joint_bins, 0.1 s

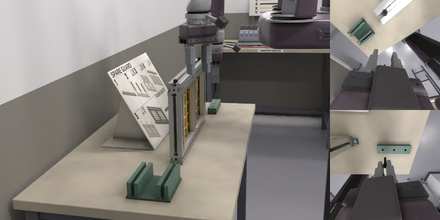R joints 31 45 38 95 -6 2 -35, 339 -354 144, 1 -1 -100, 19 -98 1, 12. L joints 17 3 43 119 0 15 -64, 303 262 308, 0 0 -100, -73 -68 0, 40. Torso joints 967. Base. Camera 99 1432 537, 24 -93 -28, -97 -24 -3

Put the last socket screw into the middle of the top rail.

117 108 144 134 123 127 112 0 128 130 123 131 128 127 128 108 127 128 128 128
